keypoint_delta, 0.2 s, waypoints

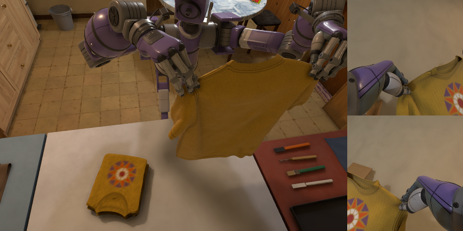R 52 301 320, 56 69 -46, 24 -67 -70, 0, tips 17 39 125, 23 51 126, 8 49 126, -12 47 122. L 344 299 376, -35 69 -64, -3 67 74, 0, tips 17 -40 125, 22 -53 126, 6 -48 126, -12 -47 122. Base. Camera 1695, 4 79 62, 100 -5 0

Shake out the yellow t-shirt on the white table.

R501482493502494492501492493t502535483i495479490m498489494r500500500 L502482495501494491501492492t503465482i497521490m500511494 B500500500
